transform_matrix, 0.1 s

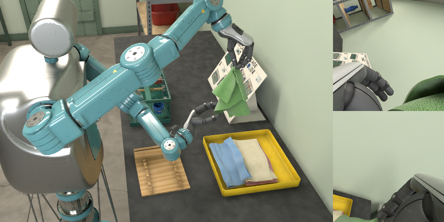R 624 -36 1328, 3 -2 -100, 89 -46 3, 0, tips 14 37 124, 21 49 125, 5 48 126. L 581 14 1107, 91 -10 41, -11 -99 0, 46, tips 15 -16 125, 21 -77 125, 4 -77 125. Base. Camera 259 -943 1855, 11 79 -60, 99 -15 -1
right matrix: 0.460 0.887 0.031 0.624 0.888 -0.460 -0.015 -0.036 0.001 0.035 -0.999 1.328; gripper: 0.000; thumb: 0.014 0.037 0.124; index: 0.021 0.049 0.125; middle: 0.005 0.048 0.126
left matrix: -0.402 -0.113 0.908 0.581 0.049 -0.994 -0.101 0.014 0.914 0.004 0.405 1.107; gripper: 0.046; thumb: 0.015 -0.016 0.125; index: 0.021 -0.077 0.125; middle: 0.004 -0.077 0.125
base: 0.000 0.000 0.000

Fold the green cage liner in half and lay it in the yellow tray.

right matrix: 0.461 0.887 0.031 0.624 0.888 -0.461 -0.015 -0.036 0.001 0.034 -0.999 1.328; thumb: 0.020 0.072 0.106; index: 0.019 0.026 0.113; middle: 0.005 0.037 0.119
left matrix: -0.402 -0.112 0.909 0.581 0.049 -0.994 -0.101 0.014 0.914 0.004 0.405 1.110; gripper: 0.037; thumb: 0.015 -0.022 0.125; index: 0.021 -0.073 0.125; middle: 0.004 -0.073 0.125
